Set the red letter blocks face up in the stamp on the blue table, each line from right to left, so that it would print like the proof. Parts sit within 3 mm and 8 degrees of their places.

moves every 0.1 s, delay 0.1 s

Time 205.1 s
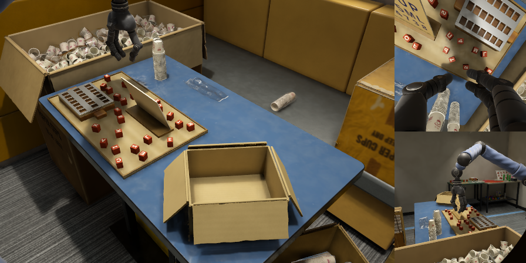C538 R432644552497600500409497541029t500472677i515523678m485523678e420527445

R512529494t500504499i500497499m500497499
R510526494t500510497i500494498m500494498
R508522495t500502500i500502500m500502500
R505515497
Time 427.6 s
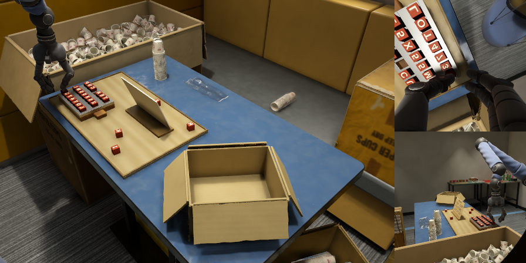C538 R367664527492600498403492478023t500477676i515522678m485522678e416521444

Rt500498501
R499503499
Rt500495503
hold
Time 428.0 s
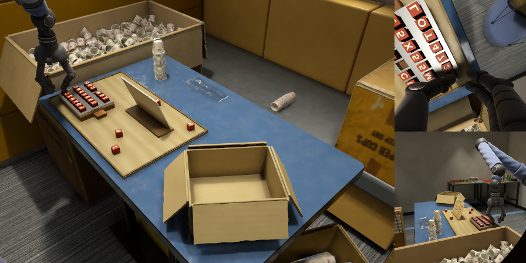C538 R368665527493600498403493478020t500479675i515522678m485522678e416521444

R499502499t500495502
R499498499t500499501i500497500m500498500
R499493499t500501500i500496499m500497499
R499489499t500497501i500502500m500501500
R499483499t500488500i500511500m500511500
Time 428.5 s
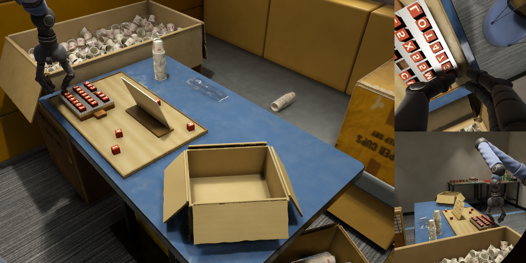C538 R368664527493600498403492478019t500479676i515520678m485521678e416521443

R500474497t500482501i500517501m500517501
R502464495500500499500i500514500m500515500
R505457491501500498500
R508455486500500497500i500504500
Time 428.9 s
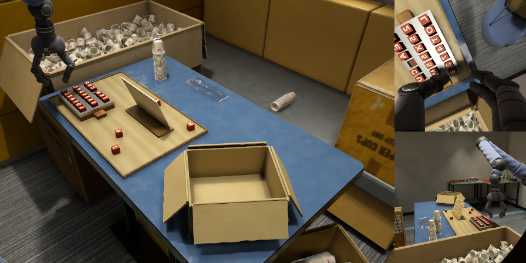C538 R368653526493600499403493478049t500463677i515534678m485534678e414516437

R510457484500500497500
R509461486500500497500
R506472489
R503482493
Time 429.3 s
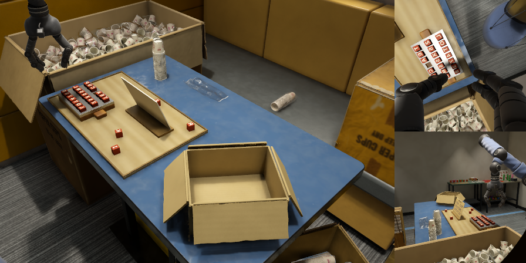C538 R373635520497600500402497478054t500461677i515538678m485538678e412509423

R501492497
hold
R499499499500500499500
hold
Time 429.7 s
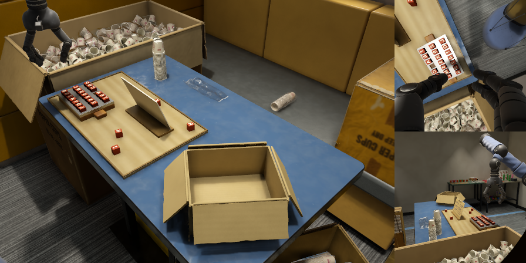C538 R374631519497600499402497478055t500461677i515538678m485538678e411507420

hold
hold
hold
hold
